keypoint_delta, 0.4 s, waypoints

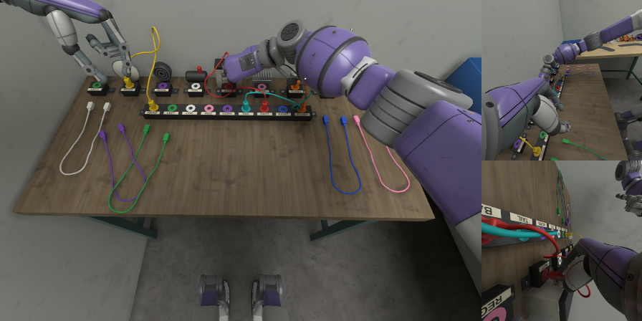R -35 419 514, -38 69 61, -87 -5 -49, 1, tips 17 36 124, 17 59 125, 7 45 63, -10 43 55. L -227 239 306, 18 91 -36, -89 0 -45, 14, tips 15 -26 125, 15 -67 125, 7 -43 74, -10 -40 66. Base. Head 0 62. Camera 483, 0 88 47, 100 0 0

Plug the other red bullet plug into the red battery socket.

R503505505493506490501505494t502518494i502483493m500500500r500500500 L500500500504500502496500498t500500500i500500500m500500499r500500499 B500500500
